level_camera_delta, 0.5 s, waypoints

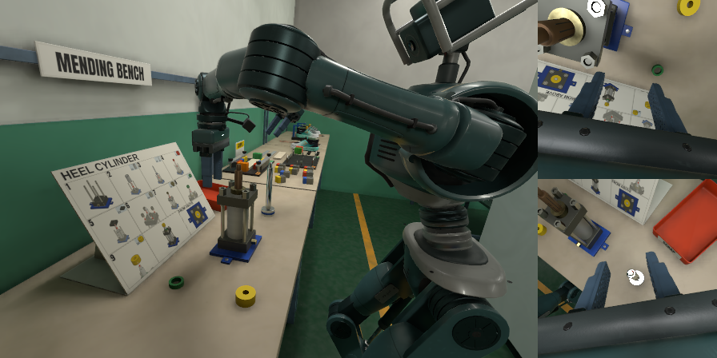R 21 114 929, -55 77 -33, -52 0 86, 46. L -127 193 603, 0 100 -1, -18 -1 -98, 56. Base. Camera 430, 2 30 95, 100 -5 0

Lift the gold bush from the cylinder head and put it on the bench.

R500500500 L546434567500506499500 B500500500
